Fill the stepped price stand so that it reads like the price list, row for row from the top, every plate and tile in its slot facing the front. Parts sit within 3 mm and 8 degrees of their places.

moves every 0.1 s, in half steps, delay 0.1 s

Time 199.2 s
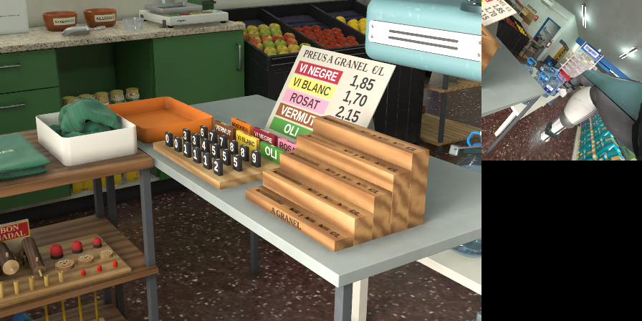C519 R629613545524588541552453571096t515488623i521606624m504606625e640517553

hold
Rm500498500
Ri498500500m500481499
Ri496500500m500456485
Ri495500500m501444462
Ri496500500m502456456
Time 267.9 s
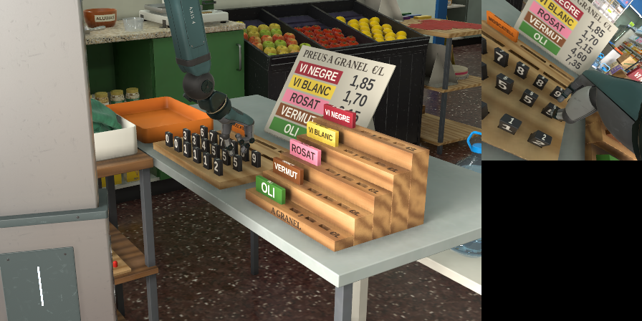C519 R497639665498599515589495546008t515531625i515564625m506544574e455505625

R500514500t500505500i501495500
Rt500505500i501495500
Rt500501500i500498500
Rt500504498i500496498
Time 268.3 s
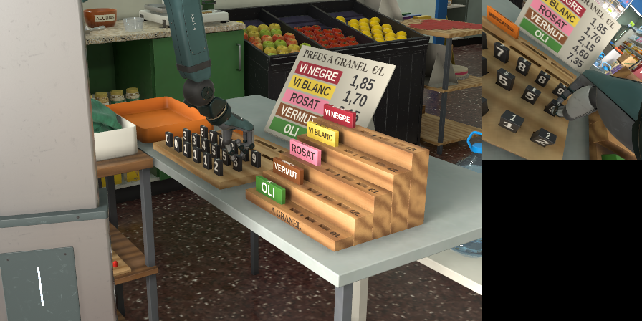C519 R497642665498599515589495546002t515535625i516560626m506544574e456507626

Rt501508497i501492497m501500497
hold
Rm500500497
R505494493498500499500m500500497
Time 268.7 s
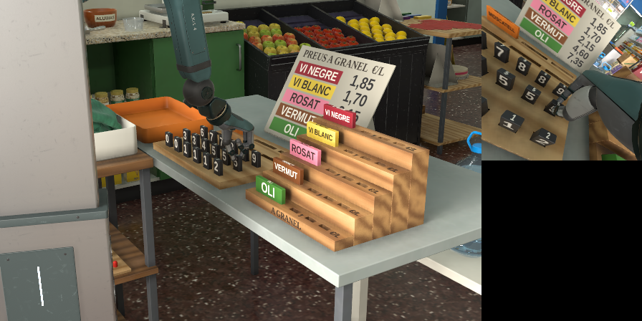C519 R497642665498599515589495546000t515536624i516559625m506544572e456507626

R507492488m500500497
R511492485498500499500m500500497
R509496484496500498500
R509498484m500500497
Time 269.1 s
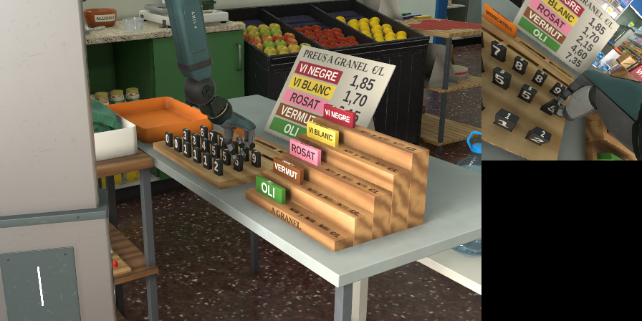C519 R498641663498599514589495546000t516536624i516559625m506544569e456506625

R511502485496500498500
R510508487
R506510490m500500497
R502502494
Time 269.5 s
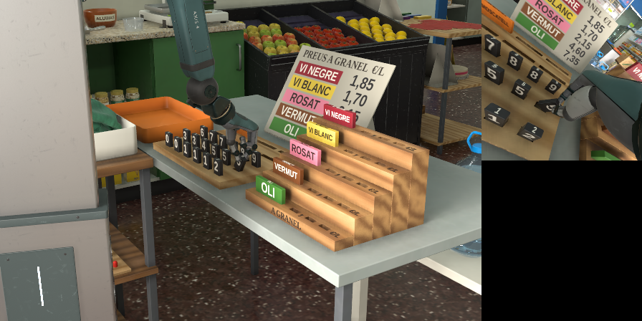C519 R500642660499599512588495546000t516536624i516559625m507544566e457506623

R501490498
R501474498
R502462494499500497500
R509446484
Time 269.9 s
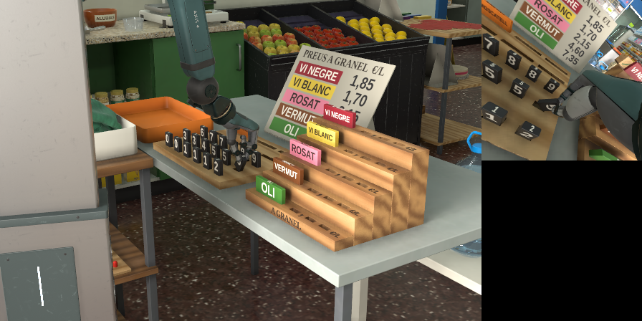C519 R501640659499599512589495546000t516536624i516558625m507544564e457505622

R515436469494500498500
R525438445491500496500
R535450426488500493500
R540468413486500492500
